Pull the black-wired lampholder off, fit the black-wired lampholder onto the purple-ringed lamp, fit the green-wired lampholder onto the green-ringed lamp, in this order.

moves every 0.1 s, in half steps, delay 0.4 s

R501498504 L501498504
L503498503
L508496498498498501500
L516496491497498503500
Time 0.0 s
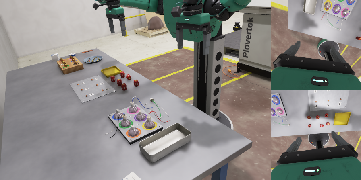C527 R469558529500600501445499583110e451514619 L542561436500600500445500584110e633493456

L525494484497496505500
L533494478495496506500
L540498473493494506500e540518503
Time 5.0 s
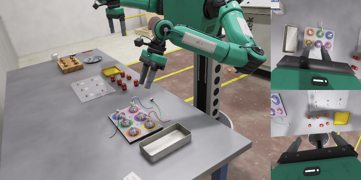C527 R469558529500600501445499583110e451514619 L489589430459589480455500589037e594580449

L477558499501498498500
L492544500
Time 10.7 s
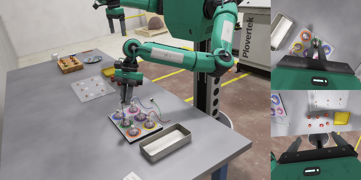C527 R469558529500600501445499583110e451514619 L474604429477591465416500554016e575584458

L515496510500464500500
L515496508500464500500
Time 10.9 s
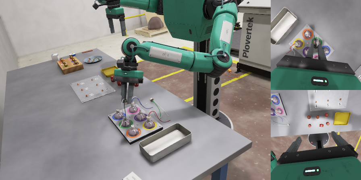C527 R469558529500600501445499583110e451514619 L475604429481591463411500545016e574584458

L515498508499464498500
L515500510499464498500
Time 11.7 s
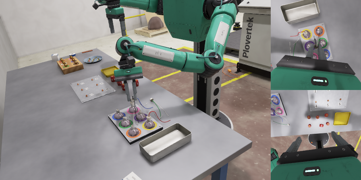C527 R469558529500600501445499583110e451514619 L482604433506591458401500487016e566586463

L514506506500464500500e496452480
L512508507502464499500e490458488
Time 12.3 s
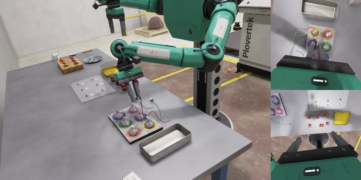C527 R469558529500600501445499583110e451514619 L486606435523591464415501448016e565575458

L503514503500464500500e478484509
L501514504498466501500e476488511
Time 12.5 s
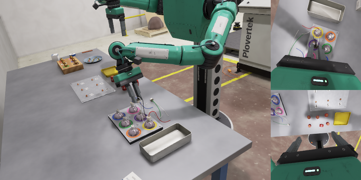C527 R468558529500600501445499583110e451514619 L486607435526591467420501439016e565573458

L501512502498466501500e479496515
L501514502500472500500e481498514
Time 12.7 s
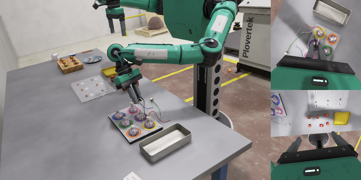C527 R469558529500600501445499583110e451514619 L487608436530591471430500429016e564571458

L501516504500480500500
L503514503498490501500
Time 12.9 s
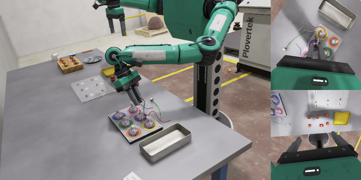C527 R468558529500600501445499583110e451514619 L487610436534591475440500420016e562569458

L502510501
L502502501501500502500
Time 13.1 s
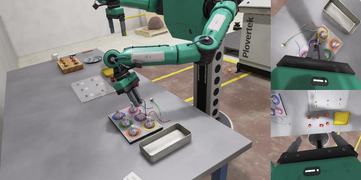C527 R469558529500600501445499583110e451514619 L487613436537591480453500412016e559569460

hold
L501498502
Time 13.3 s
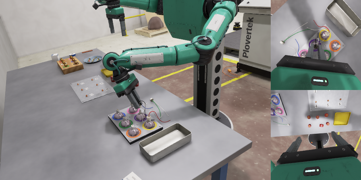C527 R468558529500600501445499583110e451514619 L487615436538591482457500410016e559569460

L501498502
hold
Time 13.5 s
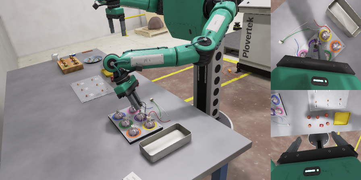C527 R469558529500600501445499583110e451514619 L487615436538591481457500410016e559570460

hold
hold
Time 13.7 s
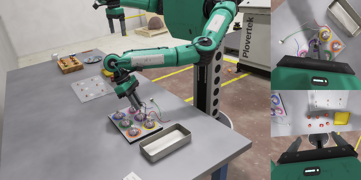C527 R469558529500600501445499583110e451514619 L487615436538591482457500410016e559570460

hold
hold
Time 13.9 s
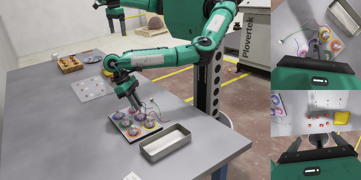C527 R468558529500600501445499583110e451514619 L487615436538591482457500410016e559570460

hold
hold
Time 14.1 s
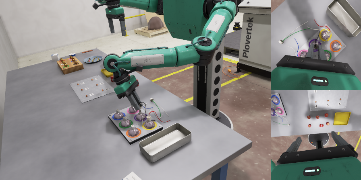C527 R468558529500600501445499583110e451514619 L487615436538591482457500410016e559570460

L503500503500508500500
L503502503500516500500
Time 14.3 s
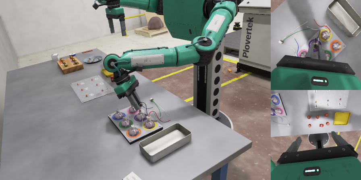C527 R469558529500600501445499583110e451514619 L487615436538591482457500410016e559570460

L503504503500514500500
L501504502500508500500
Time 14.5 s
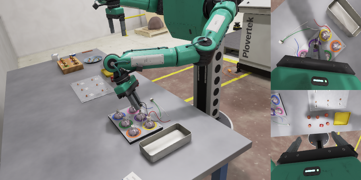C527 R468558529500600501445499583110e451514619 L487615436538591482457500410016e559570460

L501504502
L501506504
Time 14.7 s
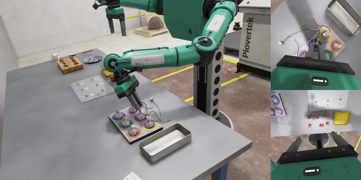C527 R468558529500600501445499583110e451514619 L487616436537591480452500412016e560570460

L501508504
L501510502
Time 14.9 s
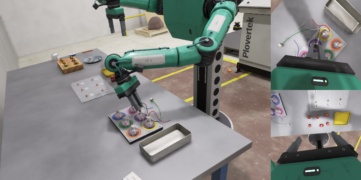C527 R469558529500600501445499583110e451514619 L487616436536591478449500414016e560570460

L502514501
L502514501
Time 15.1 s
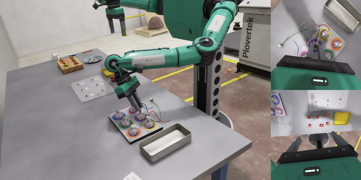C527 R468558529500600501445499583110e451514619 L487617436536591478449500414016e560570460

L502514501
hold
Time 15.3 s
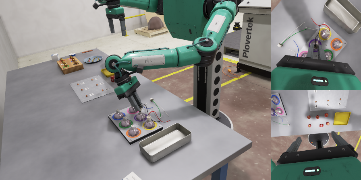C527 R469558529500600501445499583110e451514619 L487617436536591478449500414016e560571460

hold
hold
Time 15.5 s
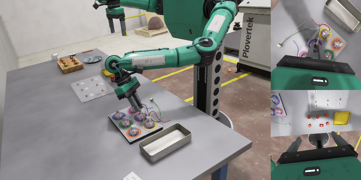C527 R469558529500600501445499583110e451514619 L487617436536591478449499414016e560571460

hold
L502510501
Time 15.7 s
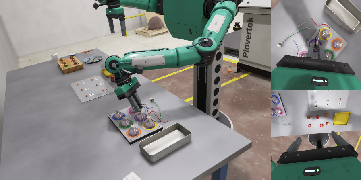C527 R469558529500600501445499583110e451514619 L487618436536591478449500414016e560571460

L502512501
L502514501
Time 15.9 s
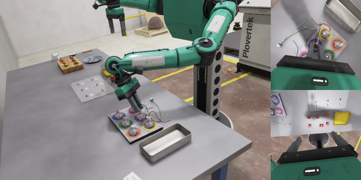C527 R469558529500600501445499583110e451514619 L487618436536591478449500414016e560571460

hold
hold
L502510501
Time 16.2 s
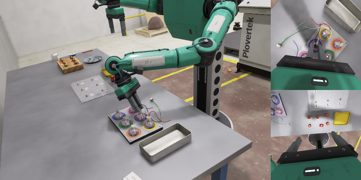C527 R469558529500600501445499583110e451514619 L487618436536591478449500414016e560571460

L502504501
L502500501
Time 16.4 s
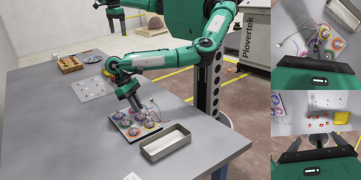C527 R469558529500600501445499583110e451514619 L487618436536591478449499414016e560571460

L502498501
L502496501500500500500
L502496501500500500512
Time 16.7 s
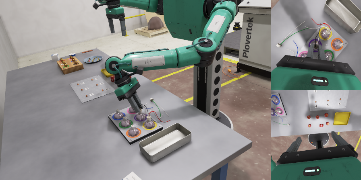C527 R469558529500600501445499583110e451514619 L487618436536591478449500414016e560571460

hold
hold
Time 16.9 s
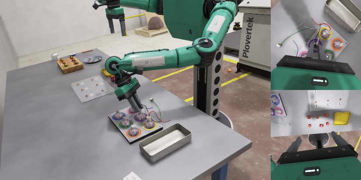C527 R468558529500600501445499583110e451514619 L487618436536591478449500414016e560572460

hold
hold
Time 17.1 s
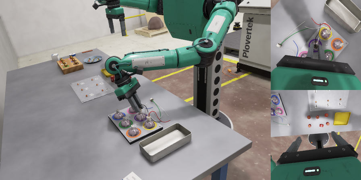C527 R468558529500600501445499583110e451514619 L487618436536591478449500414019e560572460

L501488502
L503474503
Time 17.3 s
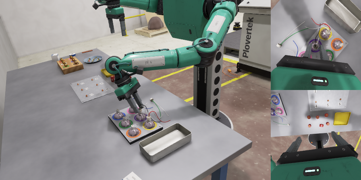C527 R469558529500600501445499583110e451514619 L487618436536591478449500414028e560571460

L504458507501502504503
L505450511505504509510e511472482
L508456521511508516500e529470472
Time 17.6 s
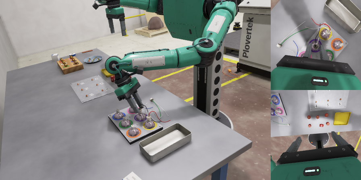C527 R469558529500600501445499583110e451514619 L487618436536591478449500414028e560571460

L513466530516510520500e545482470
L517476537519512523500e555488469
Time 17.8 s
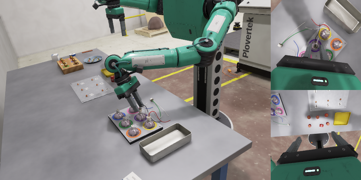C527 R468558529500600501445499583110e451514619 L487615436536591478448500414028e561570459

L518484540520512525500e560492470
L519490544523512527500e562506475
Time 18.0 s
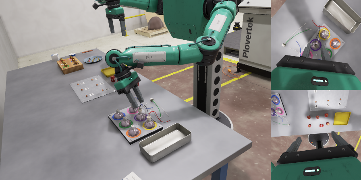C527 R468558529500600501445499583110e451514619 L488609437531593480447499415038e565566455

L520496546523512527500e559520482
L518498547523512527500e557524487
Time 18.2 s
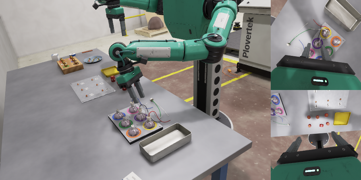C527 R469558529500600501445499583110e451514619 L489606441522596485443500418038e571565452

L518500547524512524500e553524490
L520500546524512524500
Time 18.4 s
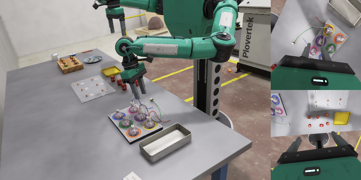C527 R469558529500600501445499583110e451514619 L490605444515598489440500420038e575565450

L520504546526512524500
L518506545526512524500
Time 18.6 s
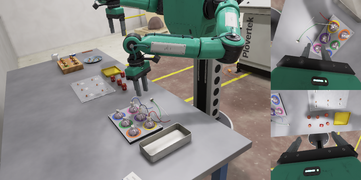C527 R469558529500600501445499583110e451514619 L493605450501600498435500424038e586568447

L518508545525514522500e547538505
L518510545525514522500e544540508
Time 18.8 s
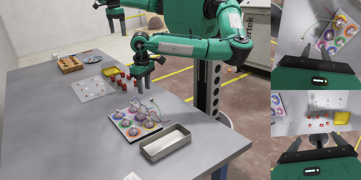C527 R469558529500600501445499583110e451514619 L494605454494600505432500426038e589569447

L516516541527512521500
L515524535527512521500
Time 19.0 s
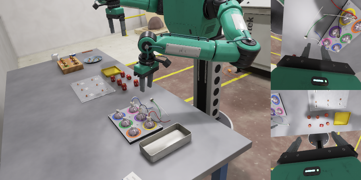C527 R469558529500600501445499583110e451514619 L497606460484597517428500430038e598573446

L512532528527512519500
L508536519527512519500
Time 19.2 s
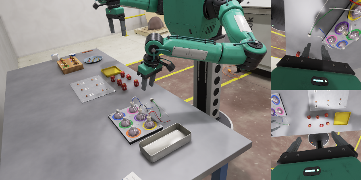C527 R469558529500600501445499583110e451514619 L499607464477593527424500435038e604577447

L503538510526512517500
L502530506520510513500
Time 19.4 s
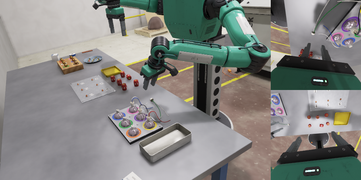C527 R469558529500600501445499583110e451514619 L500609468471588538422500438038e609581448

L501522504513506509500
L501510504506502507500
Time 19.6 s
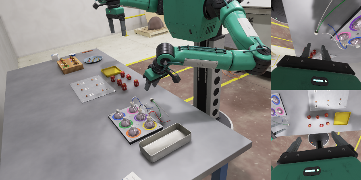C527 R469558529500600501445499583110e451514619 L501613471466581548419500442038e613585449

hold
hold
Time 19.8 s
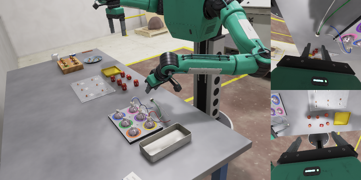C527 R469558529500600501445499583110e451514619 L502617471464574556416501446038e614588451

hold
L499510502500500500496
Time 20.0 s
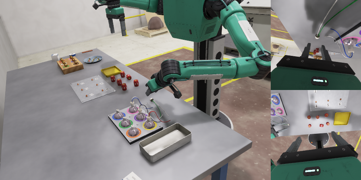C527 R469558529500600501445499583110e451514619 L502619471463571560415500447038e614589451

L499522502
L499530502
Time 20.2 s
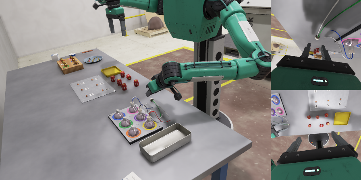C527 R469558529500600501445499583110e451514619 L502619472462570560415500447038e615589452

L501530502501502502500
L501526504
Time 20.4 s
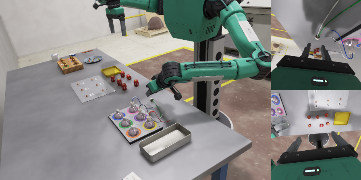C527 R469558529500600501445499583110e451514619 L502619472462570560415500447038e615589452

L501520504500500500500
L501512502
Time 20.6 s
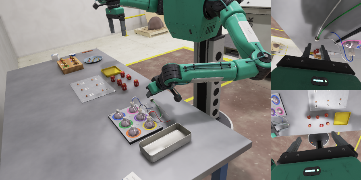C527 R469558529500600501445499583110e451514619 L501623472462570560415500447034e614591453

L501506502
hold
